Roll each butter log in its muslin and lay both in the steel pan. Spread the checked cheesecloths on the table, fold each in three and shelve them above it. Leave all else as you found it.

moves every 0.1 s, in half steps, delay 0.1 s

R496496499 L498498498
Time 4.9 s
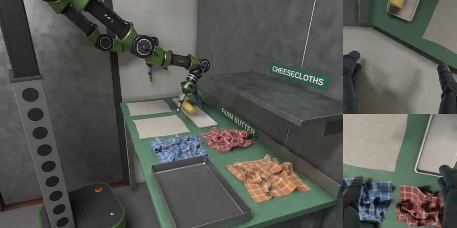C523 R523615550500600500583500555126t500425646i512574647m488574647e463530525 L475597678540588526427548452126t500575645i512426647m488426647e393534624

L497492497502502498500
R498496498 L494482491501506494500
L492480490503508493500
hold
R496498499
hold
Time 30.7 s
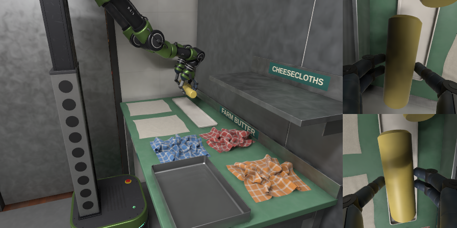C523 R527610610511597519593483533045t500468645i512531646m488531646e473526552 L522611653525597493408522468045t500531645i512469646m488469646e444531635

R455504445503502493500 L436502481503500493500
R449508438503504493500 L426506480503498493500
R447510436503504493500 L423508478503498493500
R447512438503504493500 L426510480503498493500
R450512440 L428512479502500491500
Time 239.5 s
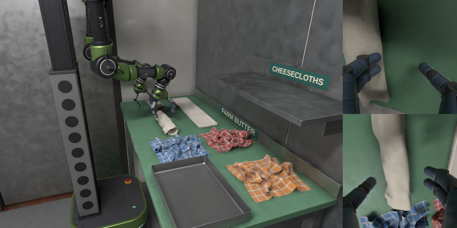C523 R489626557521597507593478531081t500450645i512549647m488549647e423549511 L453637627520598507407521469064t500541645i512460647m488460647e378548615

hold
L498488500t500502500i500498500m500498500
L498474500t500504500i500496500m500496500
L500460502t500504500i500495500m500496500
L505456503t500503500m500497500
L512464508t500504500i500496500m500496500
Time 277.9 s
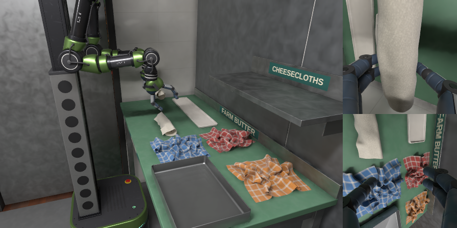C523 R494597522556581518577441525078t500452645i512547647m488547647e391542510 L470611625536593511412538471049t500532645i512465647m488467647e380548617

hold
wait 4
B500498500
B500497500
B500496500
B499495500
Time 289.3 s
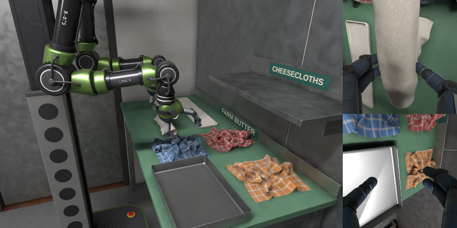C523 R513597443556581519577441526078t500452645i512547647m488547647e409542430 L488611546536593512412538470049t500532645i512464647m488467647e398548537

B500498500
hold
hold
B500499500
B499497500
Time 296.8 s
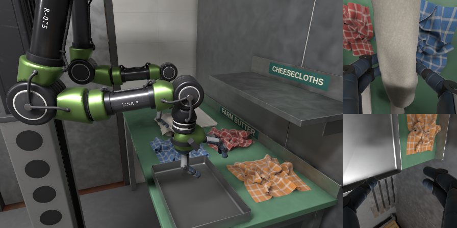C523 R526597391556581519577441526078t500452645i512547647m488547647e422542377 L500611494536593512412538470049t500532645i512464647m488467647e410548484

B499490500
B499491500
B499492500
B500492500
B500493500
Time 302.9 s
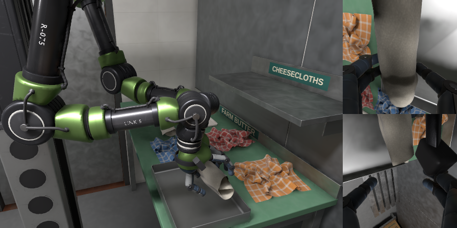C523 R528605381556581519577441526078t500452645i512547647m488547647e425549367 L527618412535593512412537471049t500532645i512465647m488467647e451550458

hold
hold
hold
hold
hold
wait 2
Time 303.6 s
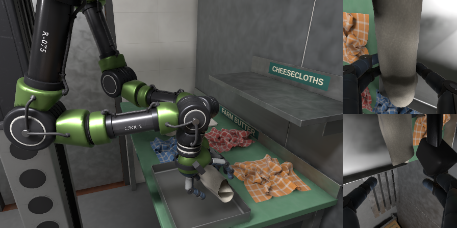C523 R528607381556581519577441526078t500452645i512547647m488547647e424552367 L527620412535593512412537471049t500532645i512465647m488467647e451554458

hold
hold
hold
hold
hold
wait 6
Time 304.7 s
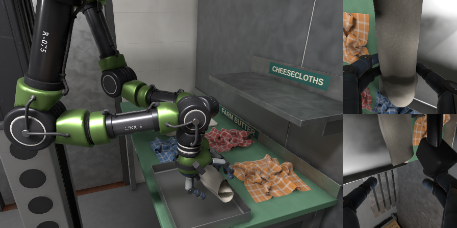C523 R528607381556581519577441526078t500452645i512547647m488547647e425552367 L527620412535593512412537471049t500532645i512465647m488467647e451554458

hold
hold
hold
hold
hold
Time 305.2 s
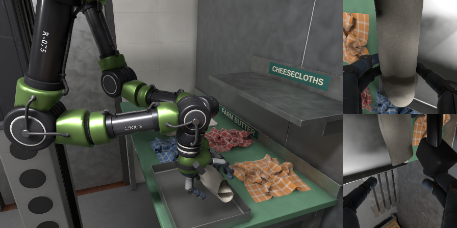C523 R528607381556581519577441526078t500452645i512547647m488547647e425552367 L527620412535593512412537471049t500532645i512465647m488467647e451554458

hold
hold
hold
hold
hold
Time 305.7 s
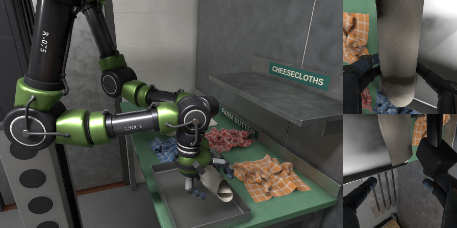C523 R528607381556581519577441526078t500452645i512547647m488547647e425552367 L527620412535593512412537471049t500532645i512465647m488467647e451554458

hold
hold
hold
hold
hold
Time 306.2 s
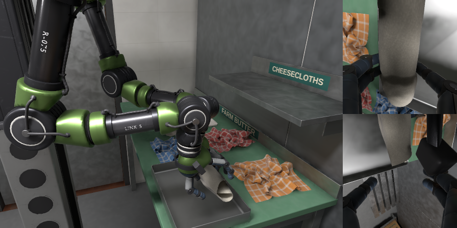C523 R528607381556581519577441526078t500452645i512547647m488547647e425552367 L527620412535593512412537471049t500532645i512466647m488467647e451554458

hold
hold
hold
hold
hold
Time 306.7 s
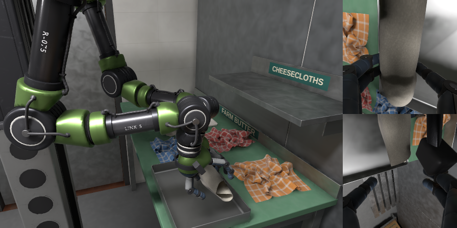C523 R528607381556581519577441526078t500452645i512547647m488547647e425552367 L527620412535593512412537471049t500532645i512466647m488466647e451554458

hold
hold
hold
hold
hold
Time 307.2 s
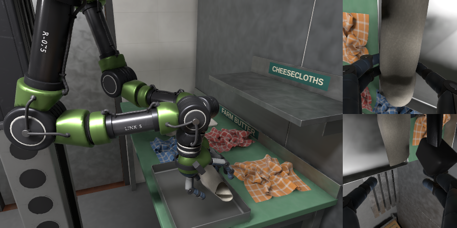C523 R528607381556581519577441526078t500452645i512547647m488547647e425552367 L527620412535593512412537471049t500532645i512466646m488466647e451554458

hold
hold
hold
hold
hold
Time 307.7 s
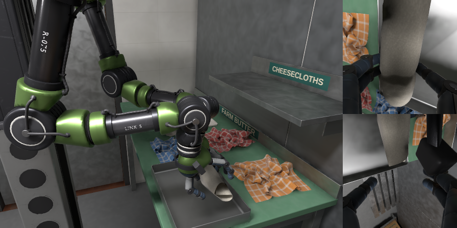C523 R528607381556581519577441526078t500452645i512547647m488547647e425552367 L527620412535593512412537471049t500532645i512467646m488466647e451554458

hold
hold
hold
hold
hold
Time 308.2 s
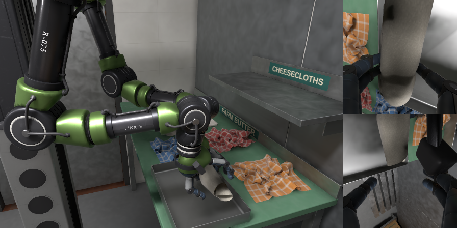C523 R528607381556581519577441526078t500452645i512547647m488547647e425552367 L527620412535593512412537471049t500532645i512467646m488465647e451554458

hold
hold
hold
hold
hold
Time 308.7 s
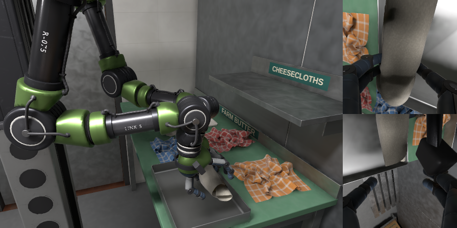C523 R528607381556581519577441526078t500452645i512547647m488547647e425552367 L527620412535593512412537471050t500533645i512467646m488464647e451554458

hold
hold
hold
hold
hold
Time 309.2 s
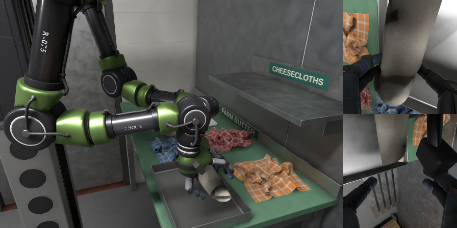C523 R528607381556581519577441526078t500452645i512547647m488547647e425552367 L527620412535593512412537471050t500533645i512467646m488464647e451554458

hold
L498504500
L498512500
L496522501498500502500
L496530499
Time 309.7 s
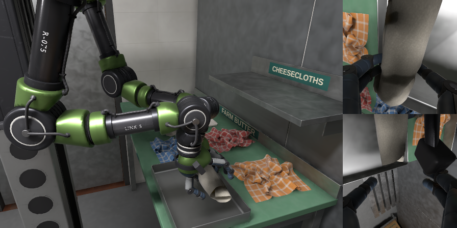C523 R528607381556581519577441526078t500452645i512547647m488547647e425552367 L527621412535593512412537471050t500533645i512467646m488464647e451553458

L498532498497500505500
L498534498
L500532500497500505500
L500532500
L504530501498500502500
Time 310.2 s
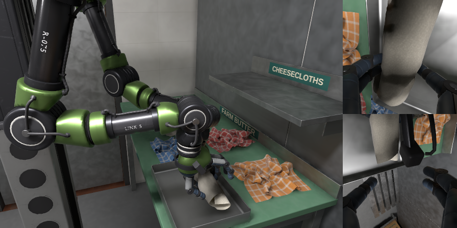C523 R528607381556581519577441526078t500452645i512547647m488547647e425552367 L527629411532594510411534471050t500533645i512468646m488463647e453553457

L509528504
L516528507
L521526510
L525524509
L525522511
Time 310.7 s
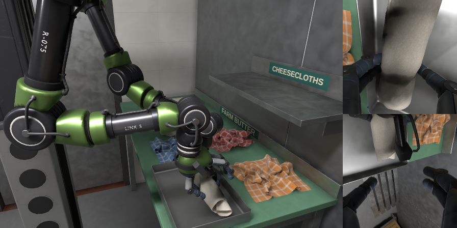C523 R528607381556581519577441526078t500452645i512547647m488547647e425552367 L530635412531594510410533471050t500533645i512468646m488464647e458551455

L523516509
L516510509
L508508506
hold
hold
